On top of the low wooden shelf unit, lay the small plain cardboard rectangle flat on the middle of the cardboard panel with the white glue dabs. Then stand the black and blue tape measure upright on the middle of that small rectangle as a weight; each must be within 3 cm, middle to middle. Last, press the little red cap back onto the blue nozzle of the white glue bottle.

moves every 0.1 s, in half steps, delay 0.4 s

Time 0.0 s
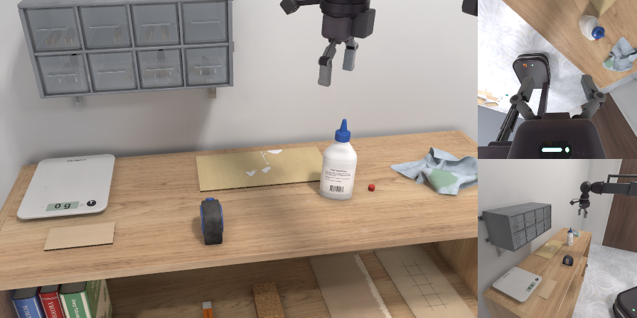C531 R540564418500600500560500580070e548515394

hold
R500502500
R500510500e500510500
R500520500e500520500
R500530500e500530500
R500540500e500538500
R500548500e500544500
R500556500e500546500
R500558500e500544500
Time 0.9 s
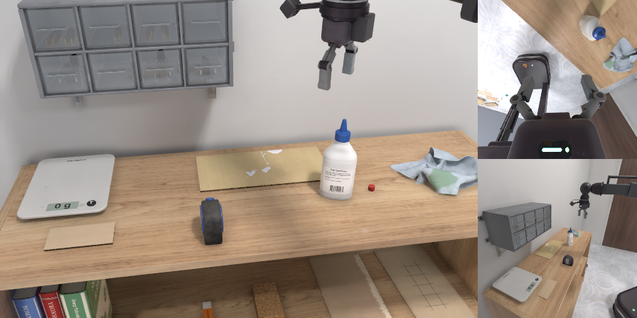C531 R540566418500600500560500580070e548518394

R500558500e500544500
R500556500e500544500
R500558500e500544500
R500558500e500544500
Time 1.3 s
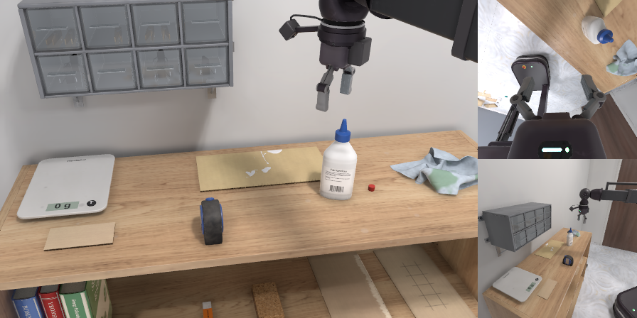C531 R540576418500600500560500580070e548527394

R500558500e500544500
R499558502e500544500
R499556502e500544500
R500556500e500544500
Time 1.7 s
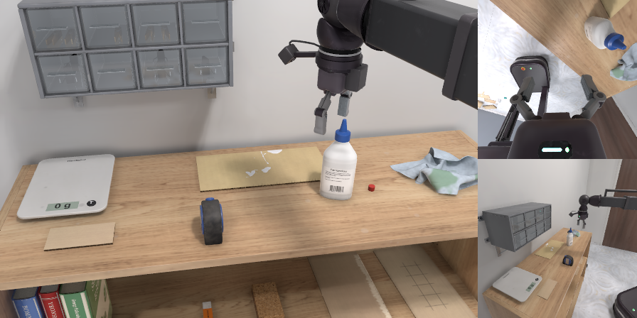C531 R540586418500600500560500580070e548537394

R500558500e500544500
R500556500e500544500
R500558500e500544500
R500558500e500544500
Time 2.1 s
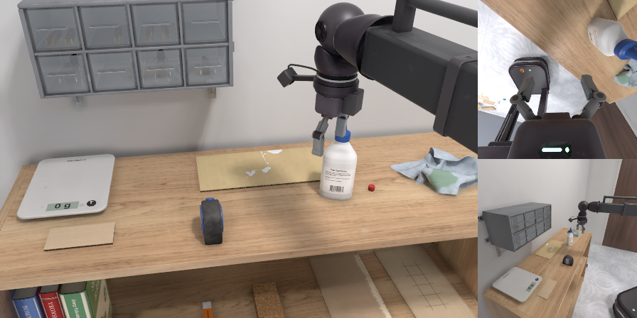C531 R539596418500600500560500580070e548547394

R500558500e500544500
R500558500e500544500
R500556500e500544500
R500554500e500544500
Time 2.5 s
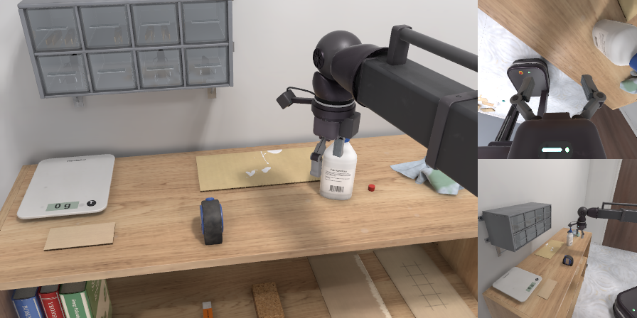C531 R540606418500600500560500580070e548557394

R500548500e500544500
R500536500e500536500
R500522500e500522500
hold
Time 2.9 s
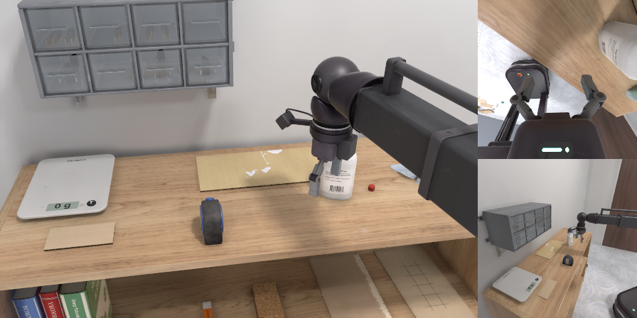C531 R540616418500600500560500580070e548567394

hold
hold
hold
R485500481500496500500
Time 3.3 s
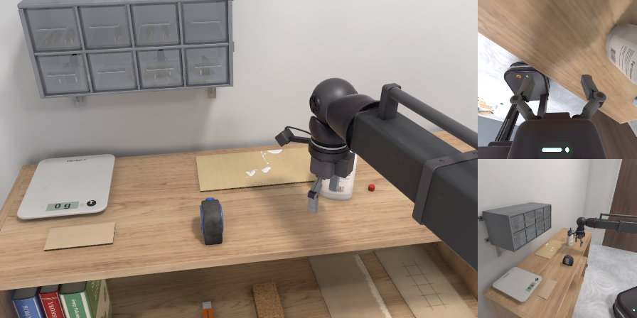C531 R540623418500600500560500580070e548574394

R469500460500492500500
R448500438500488500500
R432500426500484500500
R422500423500482500500
R417500425500480500500
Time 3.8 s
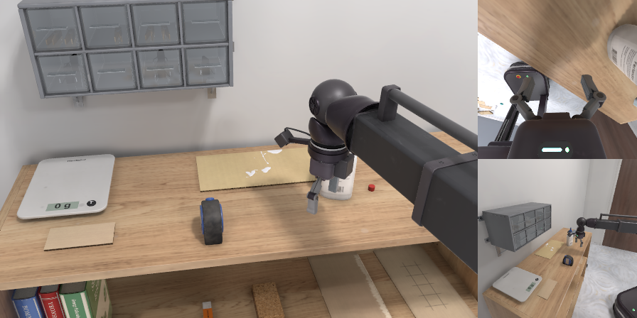C531 R538623417500600500559500581070e547575393

R412500434500478500500
R407500440499478502500
R401500453499478502500
R395500464500476500500
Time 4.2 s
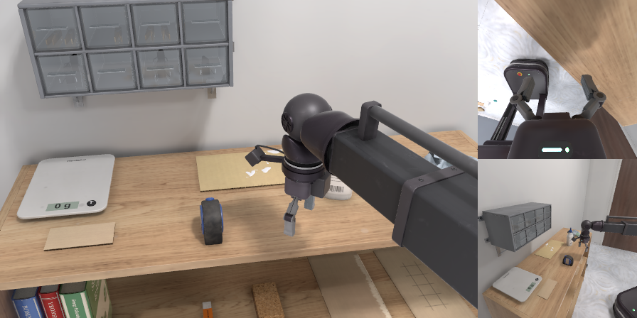C531 R525623402500600500550500587070e536575379

R393500478498474499500
R393500491497474501500
R391500508499476502500
R391500522500476500500
